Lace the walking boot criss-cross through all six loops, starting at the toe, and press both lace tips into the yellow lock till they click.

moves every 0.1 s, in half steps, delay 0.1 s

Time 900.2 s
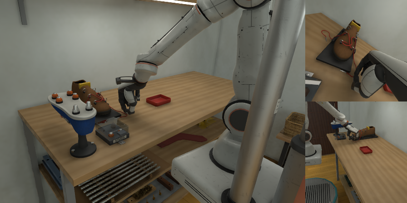C522 R476609475500600500447500585000t524557654i527575657m509561605r486557593l469556584e568481407

Rm500500496r500500496
Rm500500496r500501496l500501497
hold
hold
Rt501502499i501498499m500500499r500501499
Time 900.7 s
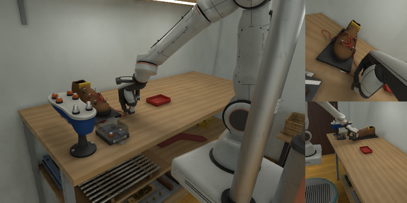C522 R476609475500600500447500585000t524557655i526574657m509562598r486558587l470557579e568481407

hold
hold
Rt500501499
hold
hold
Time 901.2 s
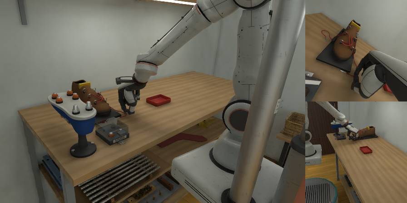C522 R476609475500600500447500585000t525556655i527574657m509562597r486559586l470557579e568481407

hold
hold
hold
Ri500499499
hold
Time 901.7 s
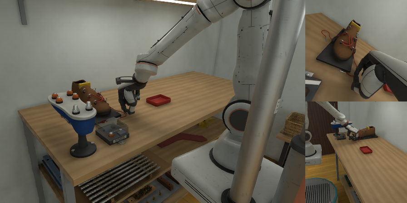C522 R476609475500600500447500585000t524556655i527574657m509562597r486559586l470557579e568481407

hold
Rl501500499
hold
hold
hold
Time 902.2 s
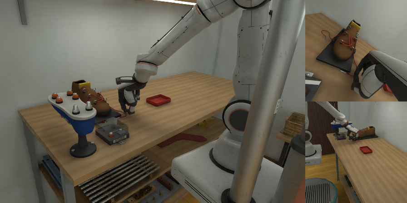C522 R476609475500600500447500585000t524556654i527574657m509562597r486559586l470557578e568481407

hold
hold
Ri500498499
hold
hold
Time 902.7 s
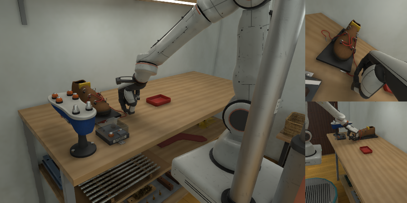C522 R476609475500600500447500585000t524556654i527574657m509562597r486559586l470557578e568481407

hold
hold
hold
hold
hold
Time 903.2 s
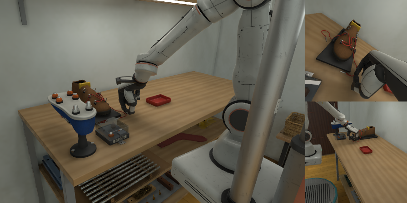C522 R476609475500600500447500585000t524556654i527574657m509562597r486559586l470557578e568481407

hold
hold
hold
hold
hold
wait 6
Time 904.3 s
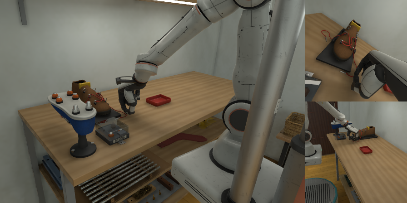C522 R476609475500600500447500585000t524556654i527574657m509562597r486559586l470557578e568481407

hold
hold
hold
hold
hold
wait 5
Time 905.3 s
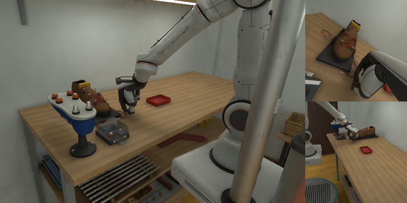C522 R476609475500600500447500585000t524556654i527574657m509562597r486559586l470557578e568481407

hold
hold
Ri501499499
hold
hold
hold
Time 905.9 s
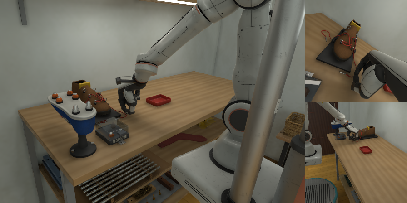C522 R476609475500600500447500585000t525556654i528575657m509562597r486559586l470557578e568481407

hold
Ri500498499
R503498500
R507496496t500499500i499502500m500500501r500499502l500500502
R509494492t500494500i499508500m500500503r500500503l501498503
R507494493t500491500i499511500m500500503r500500503l500499506
Ri499509500m500500503r499500503l500498504
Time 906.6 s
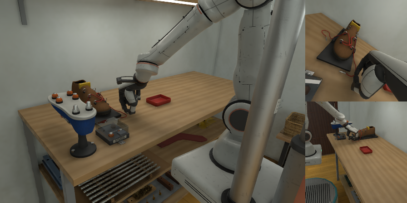C522 R477608474500600501447500585000t524553654i527580656m509562599r486558589l470556580e570480406

Ri499505500m500500503r499500503l500500503
Ri499501500m500500505r500500503
Rm500500503r500499502
Rm500500502r500499502
hold
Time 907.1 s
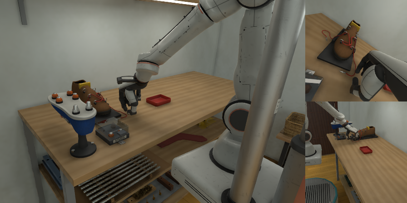C522 R477608474500600500447500585005t524547654i525587657m509561605r486557593l470555585e570480406

hold
hold
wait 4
Rt500501500
hold
hold
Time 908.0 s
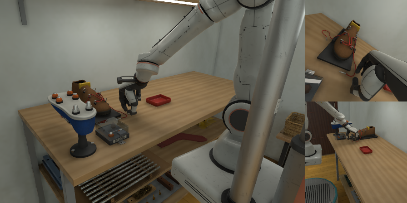C522 R477608474500600500447500585005t524548654i525587657m509561605r486557594l470555585e570480406

hold
hold
hold
hold
hold
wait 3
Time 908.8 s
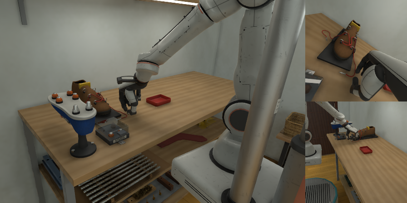C522 R477608474500600500447500585004t524548654i525587657m509561605r486557594l470555585e570480406

hold
hold
hold
hold
hold
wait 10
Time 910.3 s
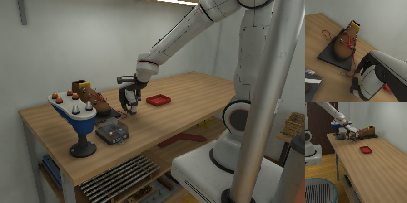C522 R477608474500600500447500585004t524548654i525587657m509561605r486557594l470555585e570480406

hold
hold
hold
hold
hold
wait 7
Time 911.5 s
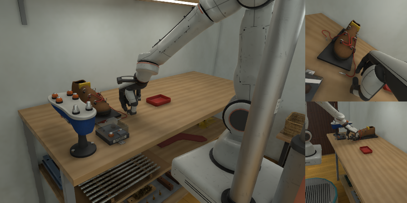C522 R477608474500600500447500585004t524548654i525587657m509561605r486557594l470555585e570480406

hold
hold
hold
hold
hold
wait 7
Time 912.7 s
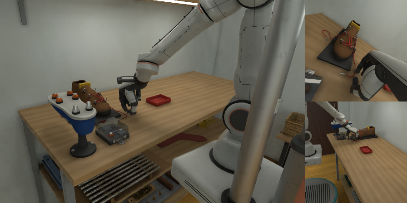C522 R477608474500600500447500585004t524548654i525587657m509561605r486557594l470555585e570480406

hold
hold
hold
hold
hold
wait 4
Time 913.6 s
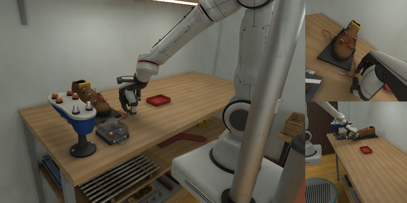C522 R477608474500600500447500585004t524548654i525587657m509561605r486557594l470555585e570480406

hold
hold
hold
hold
hold
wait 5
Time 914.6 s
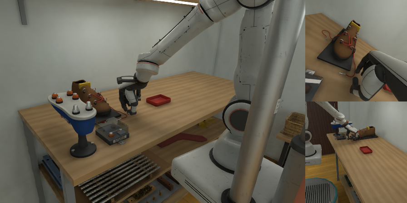C522 R477608474500600500447500585004t524548654i525587657m509561605r486557594l470555585e570480406

hold
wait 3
R500502500
R497506500500498500500t500503499i500497499m500501497r500500497l501500498
R493510498500496500500t500501500i500500499m500501500r500500499l501500500
R492514500500496500500t500502499i500498499m500500499r500500498l500500499
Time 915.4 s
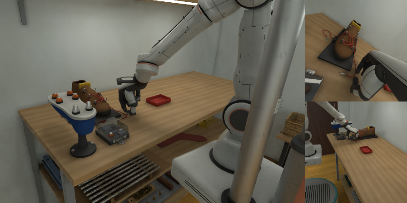C522 R476609474501600500446500584003t525550654i525585656m509562603r486557592l470555583e568481407

R493518498499496501500t500499501i500501501m500500502r500500502l500500501
R496518498i500500501
R499514499
R500512500t500499500
R501508501
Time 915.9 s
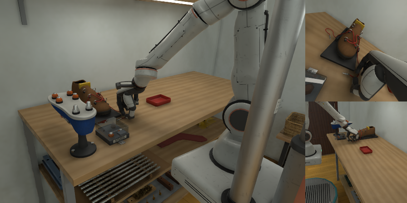C522 R474614474500600500444500583004t524549655i525586657m509562605r486557594l470555584e564481409

R501504501
hold
hold
hold
hold
hold
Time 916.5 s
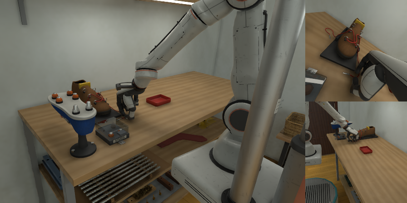C522 R474614474500600500445500583004t524548655i526585656m509562605r486557594l470555584e564481410

hold
hold
Ri499501502
hold
hold
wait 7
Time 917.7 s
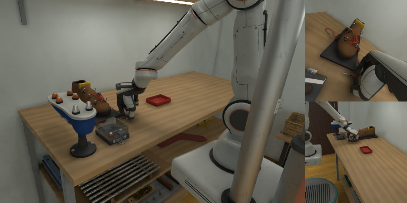C522 R474614474500600500444500583004t524548655i525585656m509562605r486557594l470555584e564481410

hold
hold
hold
hold
hold
hold
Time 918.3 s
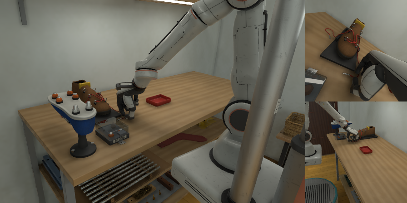C522 R474614474500600500444500583004t524548655i525585656m509562605r486557594l470555584e564481410

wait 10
Ri499502502
hold
hold
hold
hold
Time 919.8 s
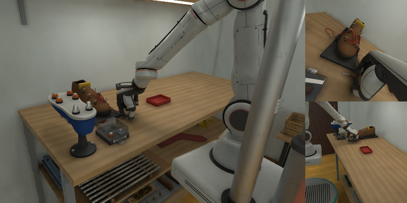C522 R474614474500600500444500583004t524548654i525585657m509562605r486557594l470555584e564481409

hold
R503502497
R504502496t500503500i500498501
Rt500505500i501495500
hold
Rt500503500i501495500
Rt500503500i500496500
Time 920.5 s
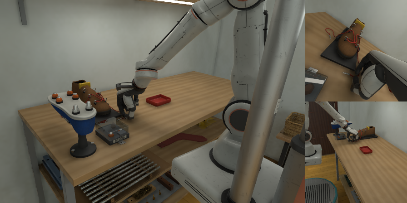C522 R474614473500600500445500583000t524553655i526580656m509562605r486557594l470555584e565481409

Rt500503500i500496500
Rt500503500i500496500
Rt500504500i500496500
Rt500504500i500496500
Rt500504500i501496500
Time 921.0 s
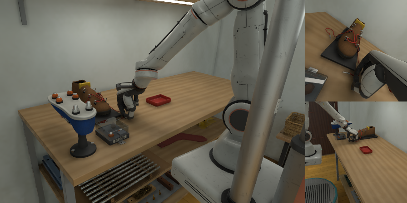C522 R474614473500600500444500583000t524557655i526575656m509562605r486557594l470555584e564481409

Rt500505500i501496500
Rt500501499i500499500
Rt500504497i500496498m500500499r500500498l500500499
Rt501506496i501494497m500499495r500500496l501500496
Rr500500496l501501496
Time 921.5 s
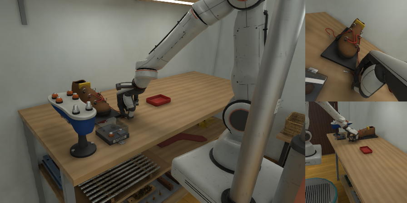C522 R474614473500600500444500583000t525558655i527575657m509562603r486557592l470555583e565481409

Rm500500495r500500496l501501496
Rt500507497m500500495r500500496l501501496
R504498499r500501496
R509488498m500500496r500501496l500501497
R511476498m500500496r500501496l500501497
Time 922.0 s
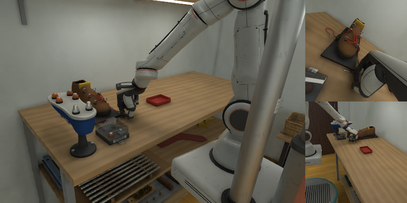C522 R475613473500600500445500583000t525558656i527574657m509561595r486557585l470557577e566481409

R511470498m500500496r500501496l500501497
R511472498m500501496r499501497l500501497
R509484498r499501497
Rm500502498r499502498l500501498
R501500501l500501499
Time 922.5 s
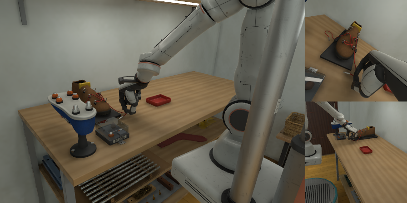C522 R477608473500600500445500583000t525558656i527574657m509563590r486559580l469559573e571480406

Rr500502499
hold
hold
hold
hold
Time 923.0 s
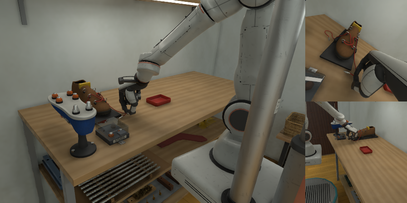C522 R477608473500600500444500583000t525558656i527574657m509564589r486561579l469560572e570480406

hold
hold
hold
hold
hold
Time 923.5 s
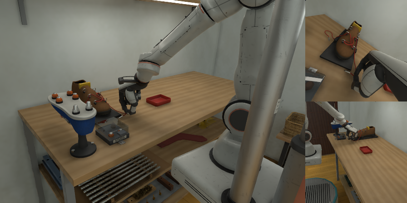C522 R477608473500600500444500583000t525558656i527574657m509564589r486561579l469560572e570480406

hold
hold
hold
hold
hold
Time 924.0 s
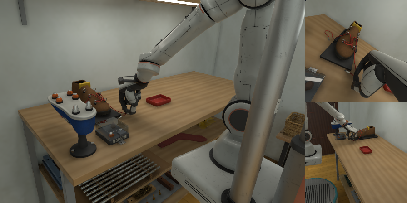C522 R477608473500600500444500583000t525558656i527574657m509564589r486561579l469560572e570480406

hold
R504502502
R507504507
R509508513501502499500
R511510515501504499500
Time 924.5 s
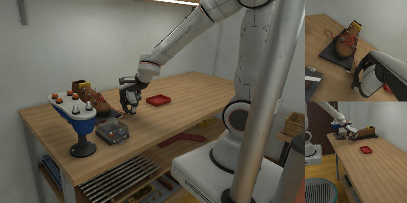C522 R478609474501600500445500583000t525558656i527574657m509564589r486561579l469560572e570480407

R512514516
R513514518501502501500
R515514516
R514510512500502500500
R512508511
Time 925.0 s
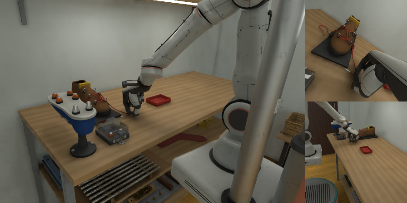C522 R481613479501600500447500585000t525558656i527574657m509564589r486561579l469560572e568481409

R508506509
R505504506
R506504503
hold
hold
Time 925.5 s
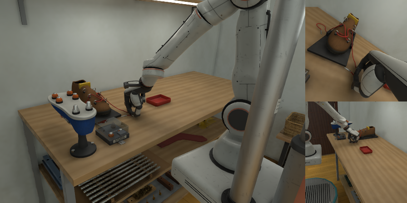C522 R482614480500600500447500585000t525558656i527574657m509564589r486561579l469560572e567481409

hold
hold
hold
hold
hold
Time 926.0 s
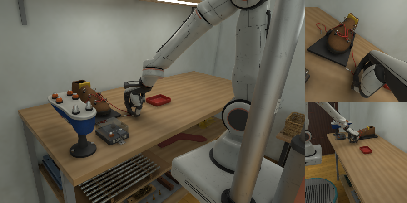C522 R482614480500600500447500585000t525558656i527574657m509564589r486561579l469560572e567481409

hold
hold
hold
hold
hold
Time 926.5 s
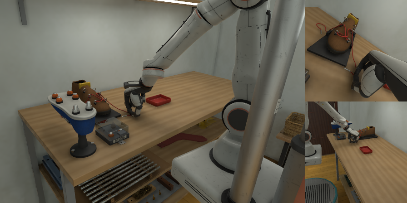C522 R482614480500600500447500585000t525558656i527574657m509564589r486561579l469560572e567481409

hold
hold
hold
hold
hold
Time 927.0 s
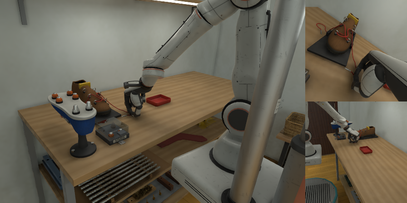C522 R482614480500600500447500585000t525558656i527574657m509564589r486561579l469560572e567481409

R503502500t500506497
R503500500t500502497i500500498m500499504r500499502l501498503
R499498499t500494499i499507499m500497510r500498506l502496506
R494496497500498500500t499490499i498511500m499500510r500497512l501498508
R487496495t500490500m499500506r500498509l500499505
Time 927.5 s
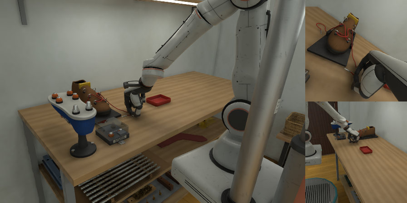C522 R482614480501600500447500585000t524553654i526581656m509561598r486558587l470556578e567481409

R482496495500498500500m500500503r500499506
R480498493m500500503r500500503l500500502
R483502494m500500503l501500502
R486502496m500500503l501500502
R490502498m500500503l501500502
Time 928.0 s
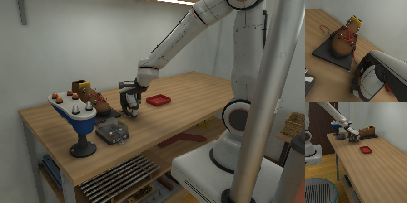C522 R476614478501600500446500584005t525547654i525586657m509562603r486557593l470556582e564481410

R496504498
R499504499l500499502
R501504499
Ri500501501
hold
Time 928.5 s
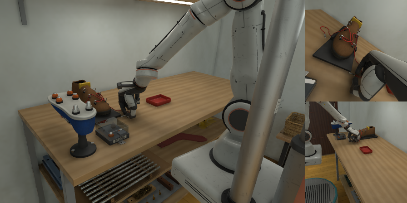C522 R475614478500600500446500584005t525547654i525585656m509562605r486557593l469555585e563482411

hold
hold
Ri499502501
hold
hold
Ri499502502
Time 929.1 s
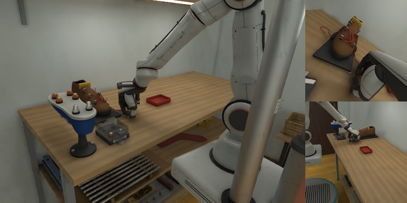C522 R475614478500600500446500584005t525547654i525586656m509562605r486557593l469555585e563482411

hold
hold
hold
Ri499502502
hold
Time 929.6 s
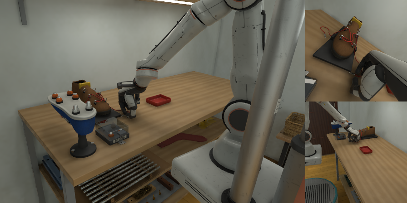C522 R475614478500600500446500584005t525547654i525586656m509562605r486557593l469555585e564482411

hold
hold
hold
Ri499503502
hold
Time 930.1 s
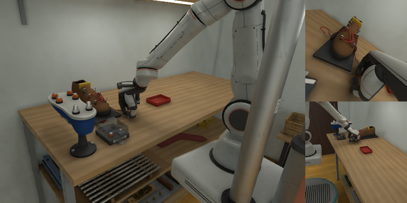C522 R475614478500600500446500584005t525547654i525586656m509562605r486557593l469555585e564482411

hold
Ri499503503
hold
hold
hold
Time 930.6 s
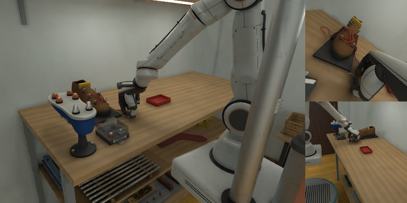C522 R475614478500600501446500584005t525547654i525586657m509562605r486557593l469555585e564482411

hold
hold
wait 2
Ri499504502
hold
hold
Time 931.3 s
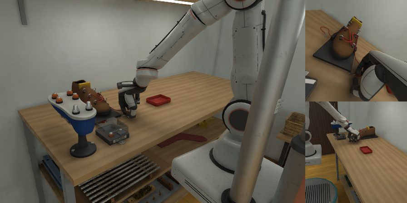C522 R475614478500600501446500584005t525547654i525586657m509562605r486557593l469555585e564482411

hold
hold
hold
hold
hold
